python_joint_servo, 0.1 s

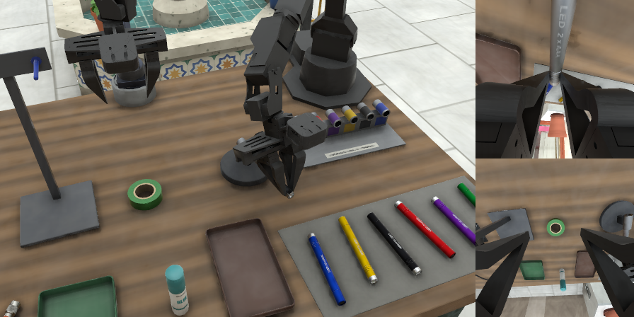R joints 65 37 40 -1 103 60, 288 -1 994, 2 -1 -100, -7 100 -1, 66. L joints 41 15 107 -29 49 78, 438 244 861, 40 14 -90, -33 94 0, 13. Camera 936 44 1416, -72 16 -67, 22 98 0
right.servo_j([1.127, 0.652, 0.693, -0.024, 1.799, 1.054])
right.gripper.move(0.066)
left.servo_j([0.712, 0.259, 1.862, -0.513, 0.858, 1.359])
left.gripper.move(0.013)

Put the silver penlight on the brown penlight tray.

left.servo_j([0.672, 0.298, 1.801, -0.498, 0.856, 1.294])
left.gripper.move(0.003)
